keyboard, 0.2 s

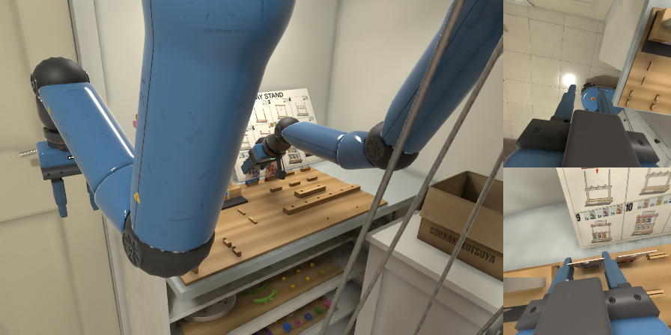R 15 408 1022, -40 71 58, 82 0 57, 55. L -308 304 558, -8 99 8, 82 2 57, 42. Base. Camera 483, 1 37 93, 100 -2 0

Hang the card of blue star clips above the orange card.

R> r25 s9 x10
